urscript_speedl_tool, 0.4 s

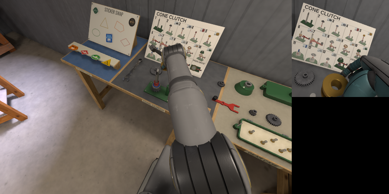R 98 427 465, -30 91 30, 72 0 70, 25, tips 13 13 105, 13 62 106, 6 38 53. Base. Camera 1459, 0 83 55, 100 0 0

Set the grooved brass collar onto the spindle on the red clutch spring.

speedl(in_tool([0.048, -0.044, 0.047, -0.01, 0.13, -0.04]), a=5)
rq_move(224)
set_thumb([0.000, 0.000, 0.000])
set_index([0.000, 0.000, 0.000])
set_middle([0.000, 0.000, 0.000])
set_base([0.000, 0.000, 0.000])
